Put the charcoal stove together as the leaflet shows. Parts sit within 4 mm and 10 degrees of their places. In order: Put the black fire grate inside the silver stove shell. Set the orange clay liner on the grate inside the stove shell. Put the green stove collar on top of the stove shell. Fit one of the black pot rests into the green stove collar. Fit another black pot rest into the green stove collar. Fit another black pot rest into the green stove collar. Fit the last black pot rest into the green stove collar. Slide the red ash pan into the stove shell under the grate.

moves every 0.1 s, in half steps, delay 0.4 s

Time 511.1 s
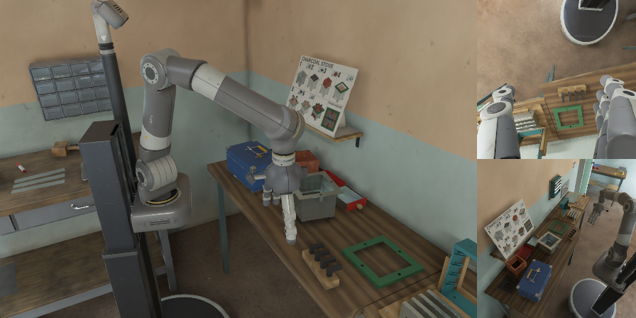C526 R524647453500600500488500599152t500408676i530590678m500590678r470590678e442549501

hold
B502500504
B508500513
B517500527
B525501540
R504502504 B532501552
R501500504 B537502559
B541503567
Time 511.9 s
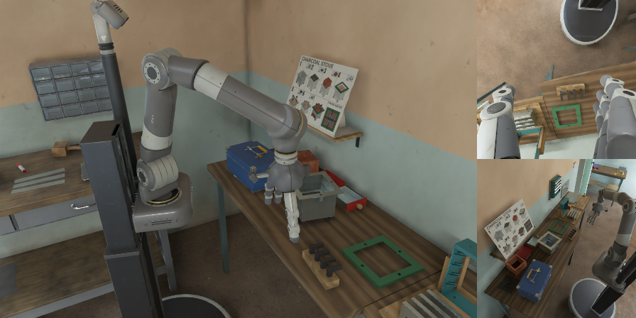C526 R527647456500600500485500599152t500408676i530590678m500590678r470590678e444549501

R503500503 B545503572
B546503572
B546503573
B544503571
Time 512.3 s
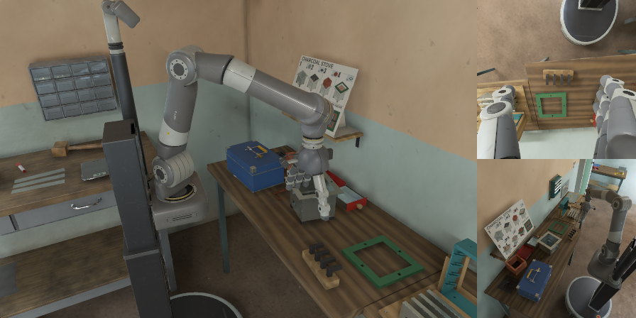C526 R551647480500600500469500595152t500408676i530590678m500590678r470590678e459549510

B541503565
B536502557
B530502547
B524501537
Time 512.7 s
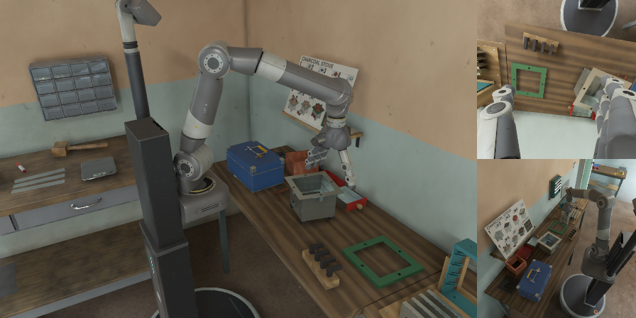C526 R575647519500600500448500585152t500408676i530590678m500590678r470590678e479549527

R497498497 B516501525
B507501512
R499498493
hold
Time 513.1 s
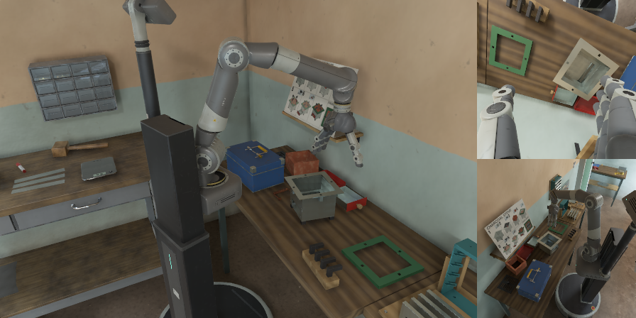C526 R588647552500600500434500575152t500408676i530590678m500590678r470590678e492549544

hold
hold
hold
hold
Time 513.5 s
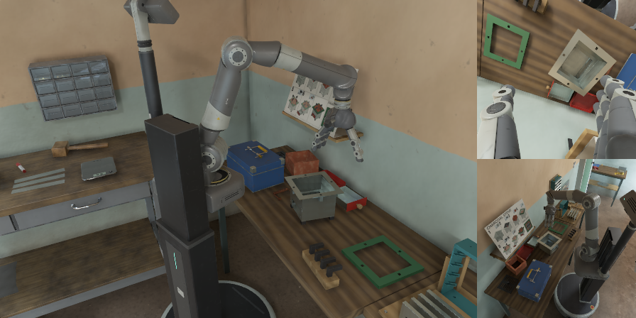C526 R589647557500600500432500574152t500408676i530590678m500590678r470590678e495549549

R490502516500496500500t500505500i500494500m500494500r500494500 B500500500
R479504538500492500500t500512500i500488500m500488500r500488500
R462506567499488501500i500489500m500489500r500489500
R450508588499484501500t500510499i500490499m500490499r500490499
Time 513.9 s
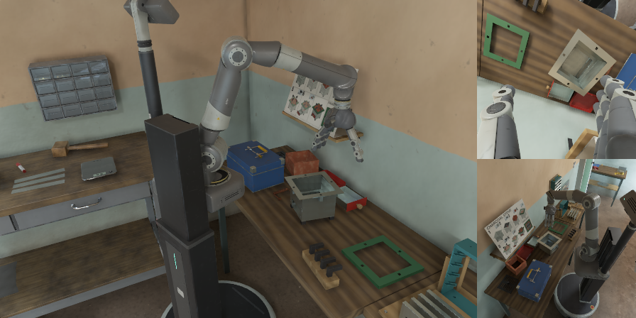C526 R589647557500600500432500573152t500408676i530590678m500590678r470590678e495549549

R441510602497480500500t500508499i500490499m500490499r500490499
R437510609499478501500t500507500i500489500m500489500r500489500
R437510612500478500500t500506500i500488500m500488500r500488500
R440512609500478500500t500507500i500488500m500488500r500488500
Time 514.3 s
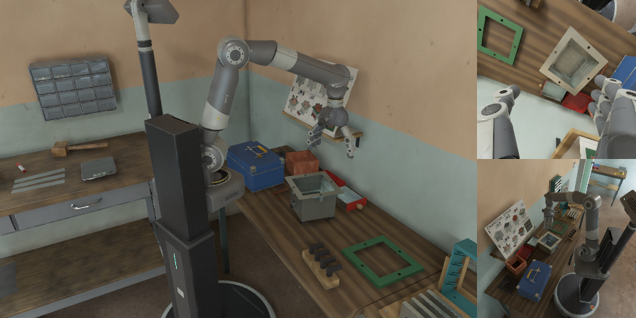C526 R583648568499600499427500568137t500418676i530578679m500578679r470578679e492548551

R439510608499478501500t500508500i500488500m500488500r500488500
R439510608499478501500t500508499i500488500m500488500r500488500
R440510609500480500500t500509499i500488500m500488500r500488500
R440510609500480500500t500509500i500488500m500488500r500488500
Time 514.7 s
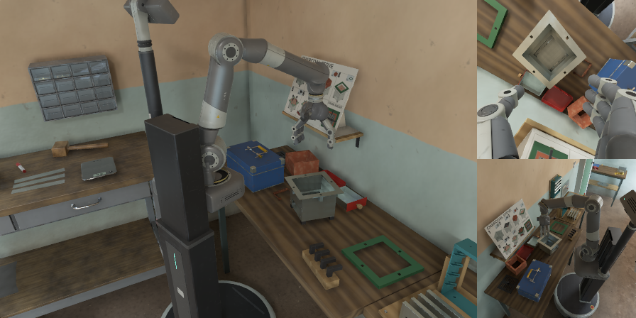C526 R570651592500600498417501555116t500426676i530565678m500565678r470565678e486547555

R439512611500478503500t500510500i500488500m500488500r500488500
R439514611500478503500t500511500i500488500m500488500r500488500
R440514609500478500500t500511500i500488500m500488500r500488500
R440514609500478500500t500511500i500488500m500488500r500488500
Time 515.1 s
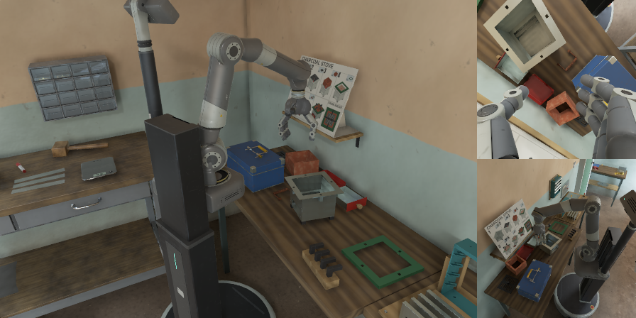C526 R556653616501600496409502541092t500435676i530551678m500551678r470551678e485547559

R440516609500478500500t500512500i500495500m500495500r500495500
R443518609500478500500t500512500i500495500m500495500r500495500e543528553
R446518612500478500500t500512500i500496500m500496500r500496500
R449518615500478500500t500512500
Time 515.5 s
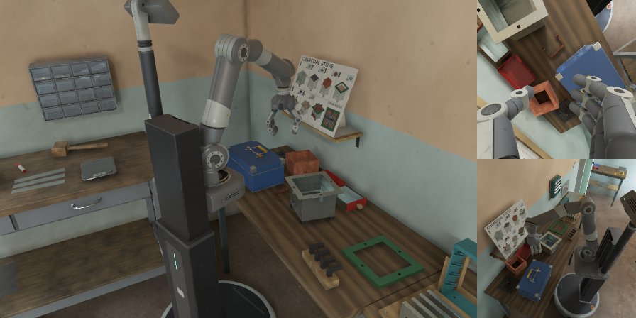C526 R543656640501600495403502525067t500447676i530537678m500537678r470537678e491549567

R454518615500480500500t500501500i500499500m500499500r500499500
R463520618500482500500t500506498i500496499m500496499r500496499
R476526619501482499500t500504500i500499500m500499500r500499500
R490536616501480499500t500505500
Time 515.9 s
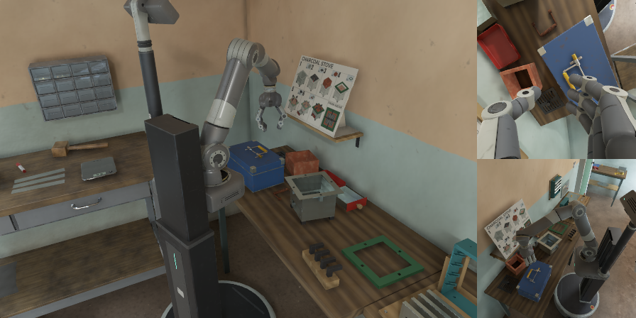C526 R531660665501600494400502508048t500459676i530530678m500530678r470530678e500556579

R508556603501478501500t500504500i500501500m500501500r500501500
R528578586501474501500t500504500i500498500m500498500r500498500
R547596563501472501500t500511497i500495499m500495499r500495499
R556604543503472500500t500501500i500501500m500501500r500501500
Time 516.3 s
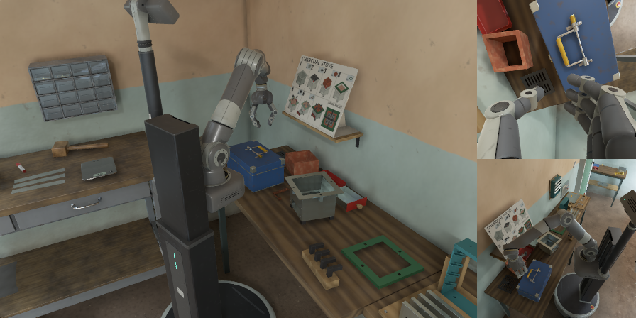C526 R523665692503600493400502494039t500465675i530528678m500528678r470528678e506568599

R560608528503470500500
R561608518503472500500
R558602509503476500500
R550590504503480500500
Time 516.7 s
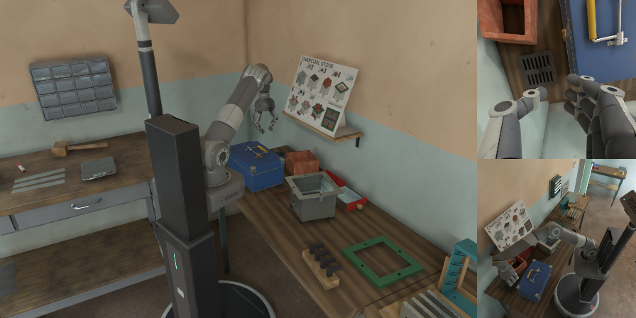C526 R530683709503600492403500474031t500472675i530526677m500526677r470526677e511588618

R533564501501486499500
R518542498
R507520499
R504504499501498501500
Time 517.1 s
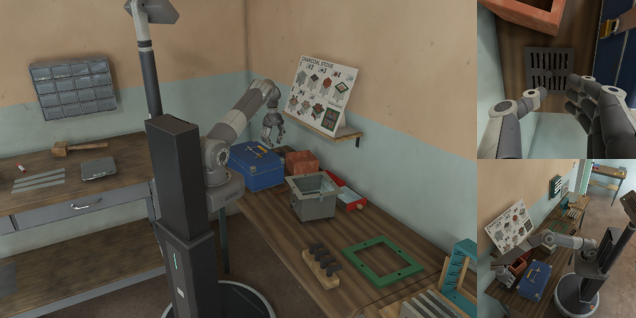C526 R541706713503600493410500456036t500469675i530529678m500529678r470529678e516606625

hold
R500500500500500500500
R500502500t500503500i500497500m500497500r500497500
R503512500t500504500i500496500m500496500r500496500
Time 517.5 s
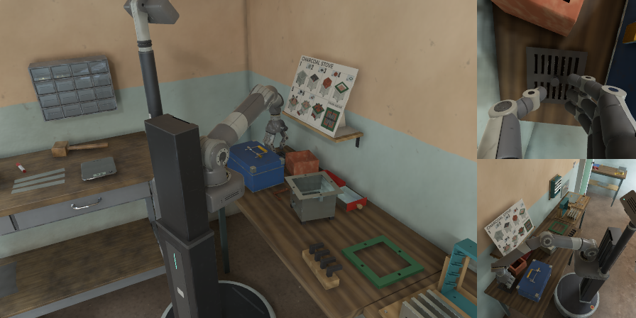C526 R544714713504600494412500452036t500469675i530529678m500529678r470529678e518612627

R506526500501502499500
R503532500t500504500i500496500m500496500r500496500
R500530500t500504500i500496500m500496500r500496500
R500524500t500502500i500499500m500499500r500499500
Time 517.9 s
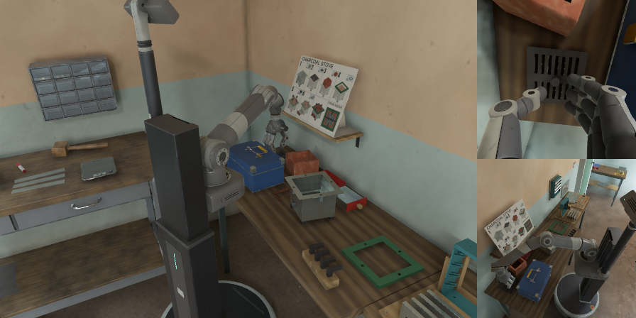C526 R545714713503600494413500451035t500470675i530528678m500528678r470528678e519613627

R500520500t500509498i500496499m500496499r500496499
R500512500t500504500i500496500m500496500r500496500
hold
Rt500502501i500497501m500497501r500497501
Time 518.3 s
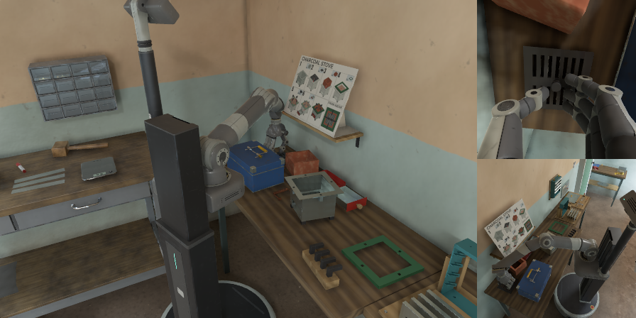C526 R545721713504600494412501452025t500475675i530523678m500523678r470523678e519616628

R501502499t500503501i500496501m500496501r500496501
Ri500496500m500496500
Rt500504500i500495500m500495500r500495500
Rt500499500i500494500m500494500r500495500
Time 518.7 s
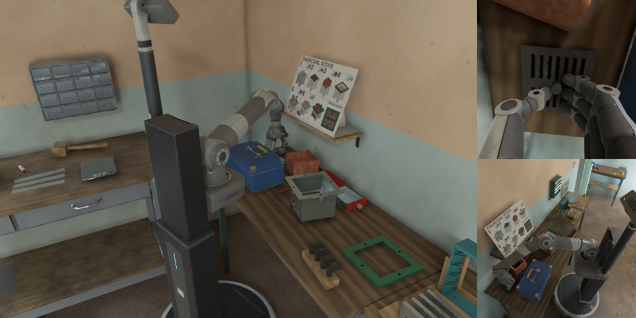C526 R545723713504600494412501452017t500479675i530519678m500519678r470520678e519618628

Rt500499500i500495500r500494500
Ri500495500m500500499r500495500
Ri500494500m500501499r500495500
Rt500507497i500497498m500495498r500497498
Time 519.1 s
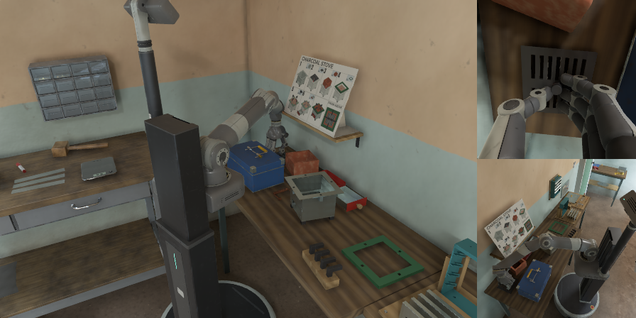C526 R545723713504600494412501452011t500481676i530515678m500515678r470515678e519618628

Rt500515494i500494497m500490497r500492496
Rt500523490i500491495m500485495r500488494
Rt500524489i500491496m500486495r500486494
Ri500491496m500487495r500485493
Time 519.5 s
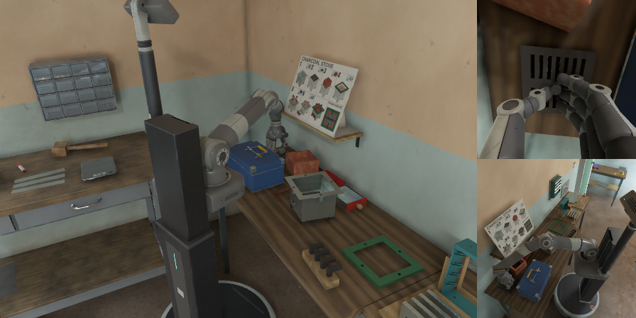C526 R545723713504600494412501452011t500480676i530509678m500514678r470511679e519618628

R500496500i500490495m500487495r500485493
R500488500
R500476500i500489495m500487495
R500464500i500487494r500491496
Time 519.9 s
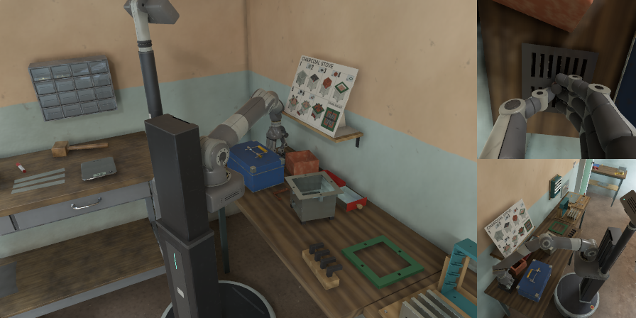C526 R545724713504600494413500452002t500485674i530506676m500511678r470511678e519618628

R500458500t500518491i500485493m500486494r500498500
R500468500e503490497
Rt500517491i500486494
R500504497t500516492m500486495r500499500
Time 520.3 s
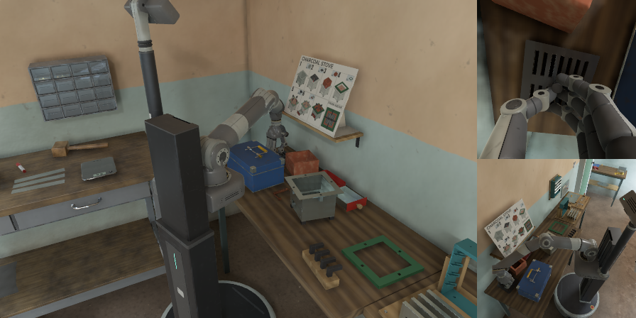C526 R545721713504600494412500452000t500488674i530508677m500510678r470498672e519617628

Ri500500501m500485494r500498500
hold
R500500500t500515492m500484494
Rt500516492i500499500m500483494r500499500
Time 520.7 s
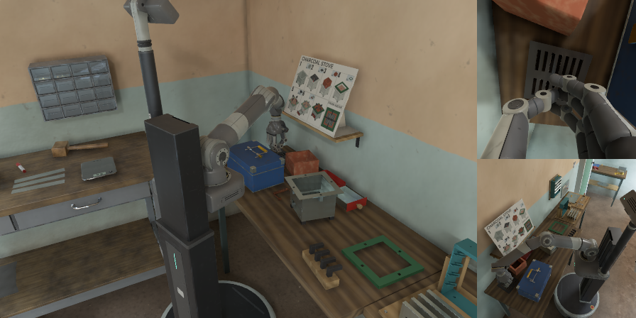C526 R545716713504600494412501452000t500493672i530495671m500510678r470497673e520614627

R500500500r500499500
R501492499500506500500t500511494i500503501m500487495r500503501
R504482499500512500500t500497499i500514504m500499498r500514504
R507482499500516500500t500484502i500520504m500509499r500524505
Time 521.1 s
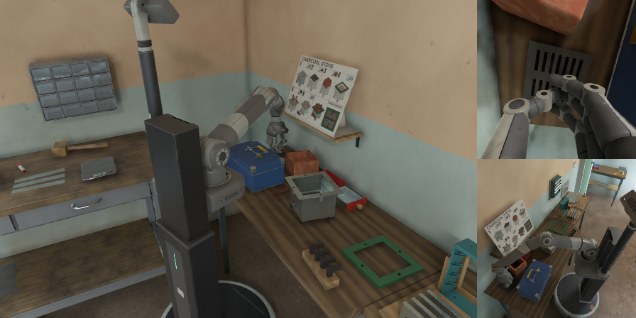C526 R545717713504600494412501452000t500494672i530495672m500511678r470495673e520614627

R510492499500516500500t500481503i500520504m500512500r500523504
R507498499499512501500i500516503
Rt500491502
Rm500502500
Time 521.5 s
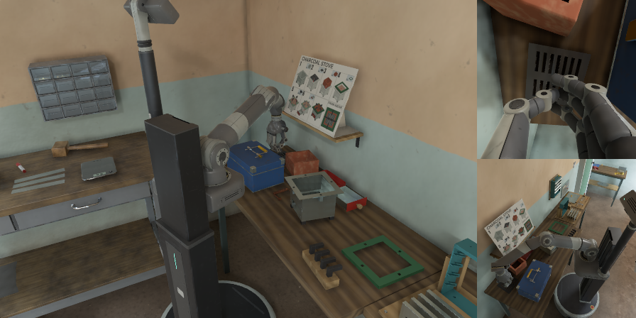C526 R546714713503600494410501457000t500492673i530502674m500511678r470502675e520614627

Rt500499500
R500502500m500499500
R500510500t500501500
R500524500501498499500
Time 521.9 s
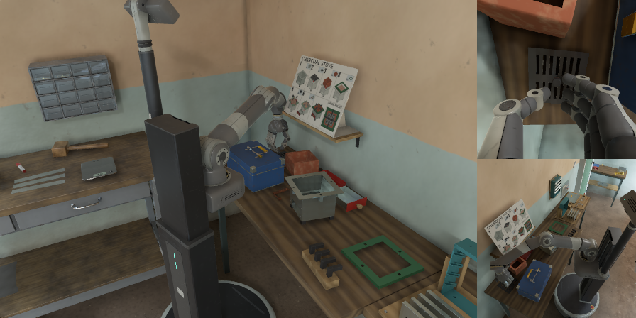C526 R547714713502600493407500464023t500476676i530520678m500523678r470521678e519614627

R500532500
R499532499
R500526500
R500520500t500501500i500498500m500497500r500499500
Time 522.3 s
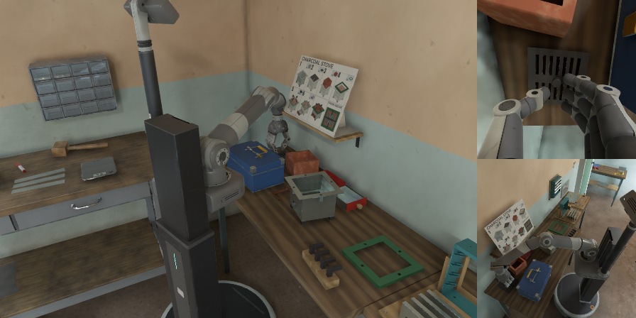C526 R547715713503600493407500464023t500476676i530521678m500522678r470521678e519615627

R500514500t500504500i500495500m500494500r500496500
R500508500
Rt500504501i500495500m500494500r500496501
Rt500504501i500495500m500494500r500496501
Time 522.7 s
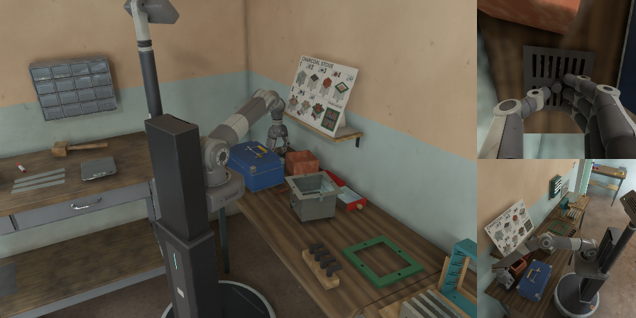C526 R547722713503600494407501463022t500476676i530521678m500522678r470521678e520618628

Rt500505500i500495500m500494500r500496500
Rt500506500i500495500m500499500r500494500
Rt500501500i500495500m500500499r500494500
Ri500495500r500495500
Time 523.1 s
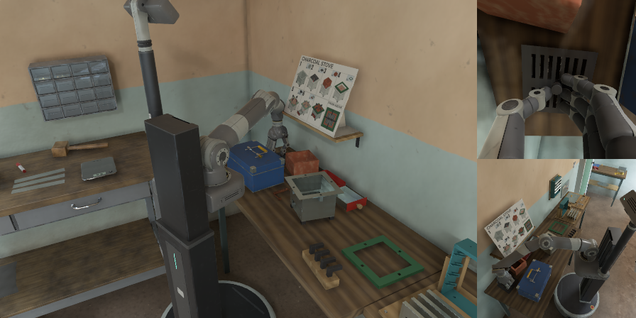C526 R547723713503600494407501463012t500480676i530516678m500516679r470517678e520619628

Rt500503498i500499499m500496498r500499499
Rt500514494i500495497m500491497r500495497
Rt500521491i500493496m500488496r500491496
Ri500492496r500490495
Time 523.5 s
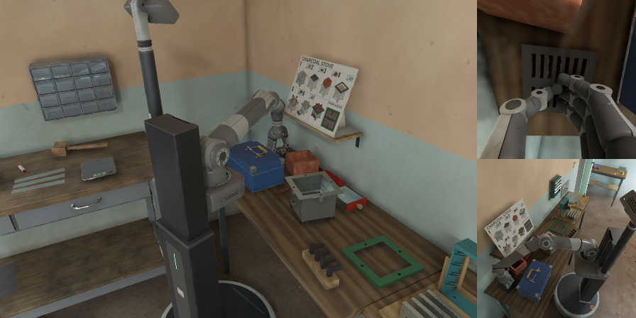C526 R547723713503600494407501463008t500483677i530510678m500514679r470512679e520619628

Rt500520491i500491496m500489496r500488495
Rt500521489i500489495m500488495r500486494
Rt500522489i500488495m500488495
hold
hold
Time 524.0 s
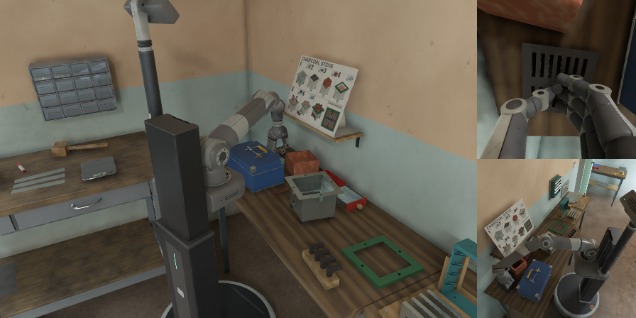C526 R547724713503600494407500463001t500487675i530508677m500511678r470512678e520619628

hold
hold
R500496500
hold
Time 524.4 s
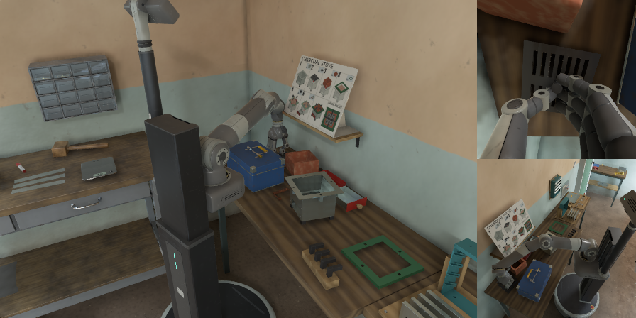C526 R547724713503600494407500463000t500488675i530509677m500510677r470510678e520619628

hold
R500486500t500520490i500486494m500489495
R500474500
R500462500
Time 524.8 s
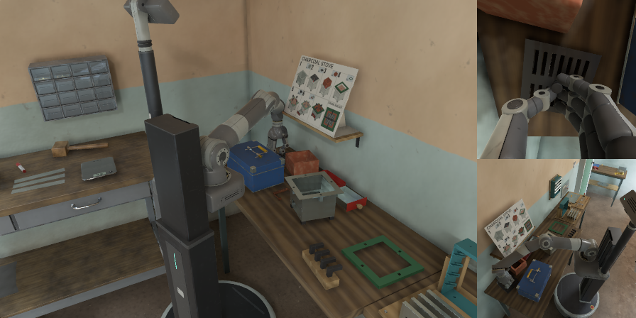C526 R547724713503600494407500463000t500489675i530509677m500509677r470509677e520619628

R500460500t500518491i500484492r500499500
R500468500
hold
R499492499
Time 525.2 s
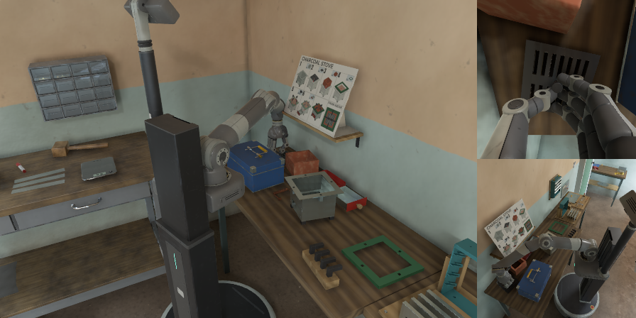C526 R547722713503600494407500463000t500490674i530510678m500510677r470499673e520618628

hold
hold
hold
R500494497
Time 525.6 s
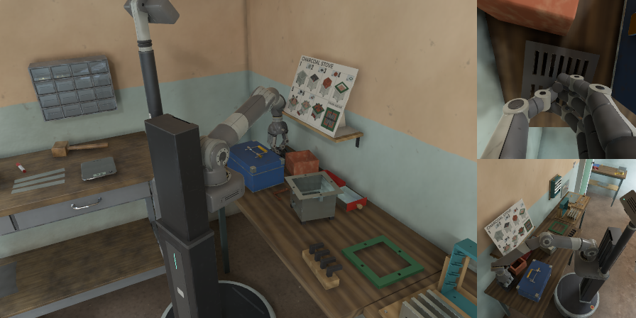C526 R547717713503600494407501463000t500490674i530510678m500510677r470499673e520615627

hold
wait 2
R487478499499500496500
R476456499500498492500t500516491i500483491m500488495r500501500
R465422502503494486500
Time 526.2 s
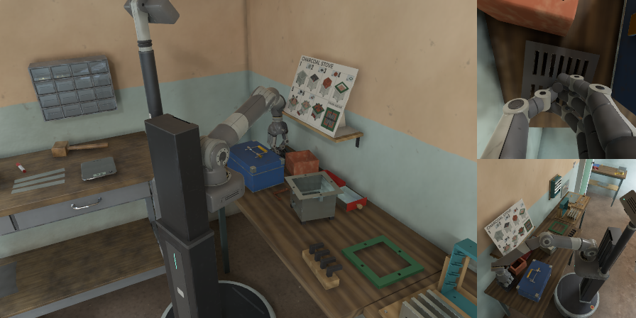C526 R547717713503600494407501463000t500490674i530510678m500510677r470499673e520615627

R459394502504490482500
R460376498503486480500
R467374488501486482500e463412466
R471380466500492486500
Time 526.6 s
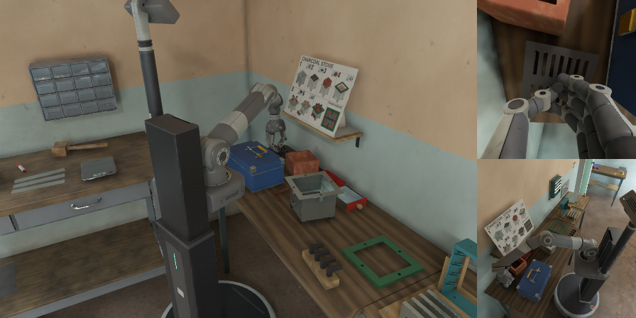C526 R544711713507600495408505462000t500490674i530510678m500510677r470499673e518610626

R473394442499500490500
R474418413497514494500
R478444391496526499500
R490466378496536501500
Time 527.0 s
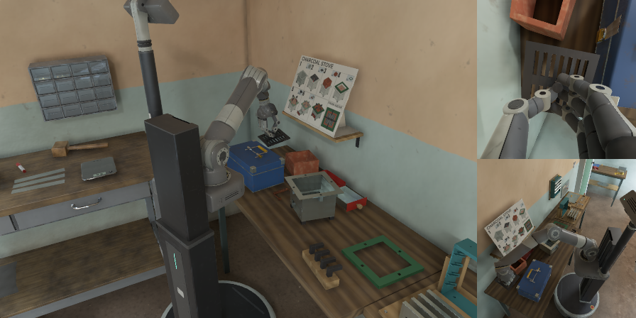C526 R536686712521598499413519454000t500490674i530510678m500510677r470499673e510590620

R506478374496542504500
R520488374497546506500
R533494375497548506500
R540498377497550506500
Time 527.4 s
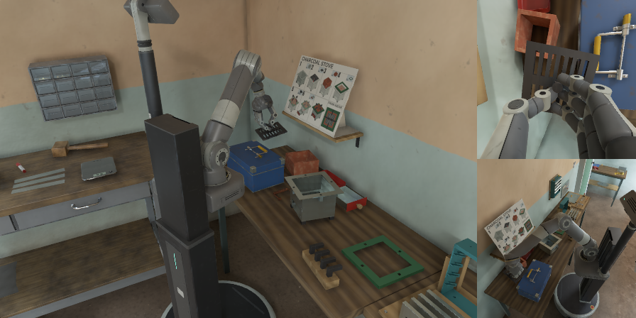C526 R531671692525597496409522465000t500490674i530510678m500510677r470499673e504570605

R547500378499550507500
R551502379499550507500
R553502381499550507500t500515492i500482490m500487494
R551502382501550507500
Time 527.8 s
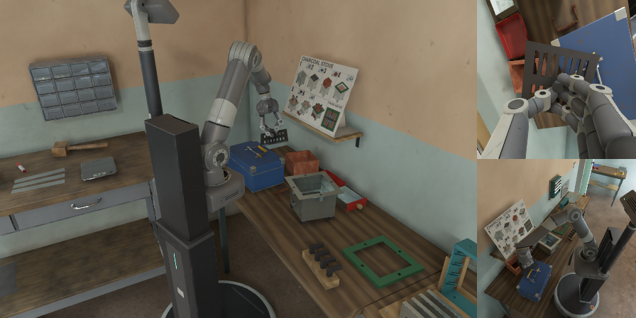C526 R536669664518598488402518498000t500490674i530510678m500510677r470499673e500559588

R551504382503548506500
R550504381501548504500
R550504381501548504500
R551506382501546504500
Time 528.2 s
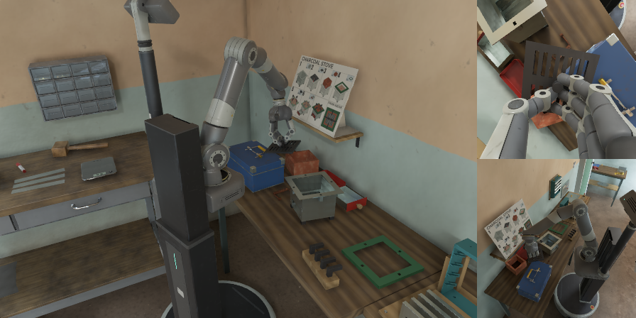C526 R547671638508598484407513535000t500490674i530510678m500510677r470499673e498554576

R550506381504546504500
R551506382504546504500
R550508384503544503500
R546514394501540501500
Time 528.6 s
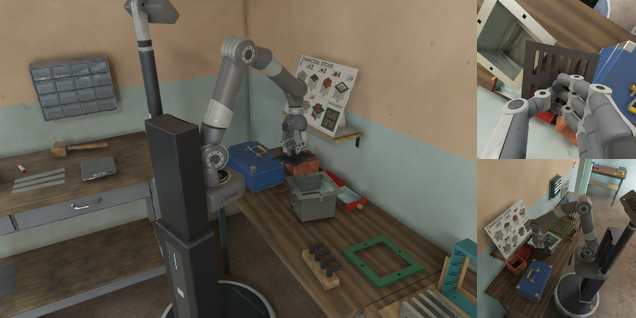C526 R558673611499599486426509567000t500490674i530510678m500510677r470499673e497551566

R537518411501534501500
R525520440501522501500
R512518467500512500500
R504508490
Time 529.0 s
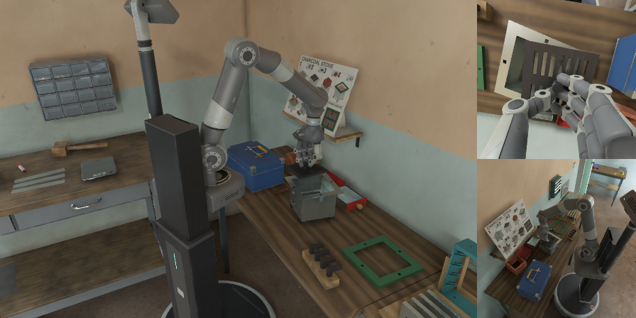C526 R569676585492599492453504588000t500490674i530510678m500510677r470499673e499551559

hold
R500494500500500500500
hold
hold
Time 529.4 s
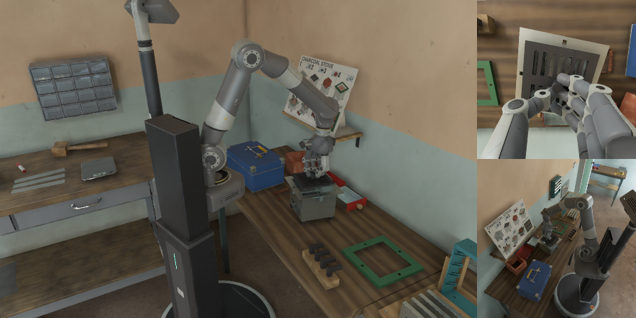C526 R573682574491599494467502594000t500490674i530510678m500509677r470499673e504553556

hold
hold
R499494501
hold
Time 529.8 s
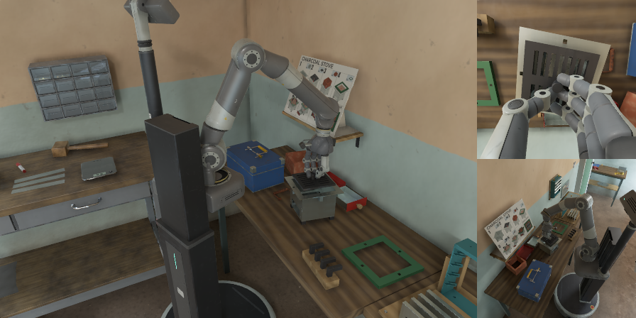C526 R574682574491599495467502594000t500490674i530510678m500509677r470499673e504553556

R499494501
Rt500515493i500482490
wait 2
R500504500501500501500e510504493
R500514500
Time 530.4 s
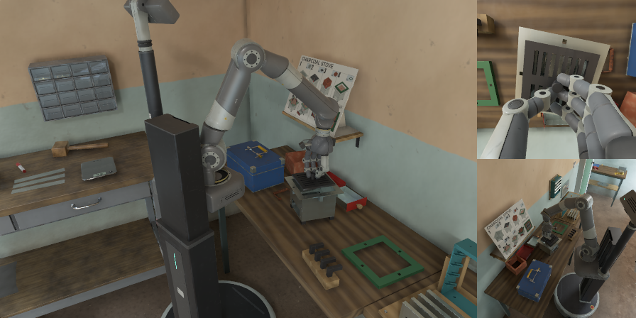C526 R573682574491599495467502594000t500490674i530510678m500509677r470499673e504553556

R501518499
R500518500
R497522500
R499530499
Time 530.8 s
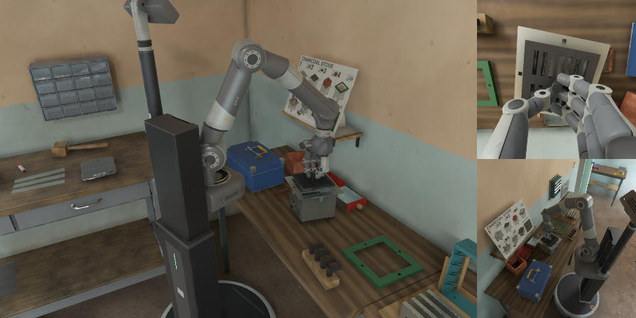C526 R573683574491599495467502594000t500490675i530509677m500509677r470499673e505553555

R500542500
R500548500
R499550501
R499548501
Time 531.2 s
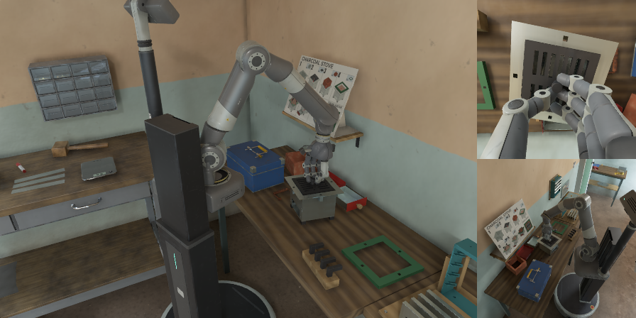C526 R573689574491599495467501594000t500490675i530509677m500509677r470499673e508555555

R499536499
R500522497
R499506499
hold
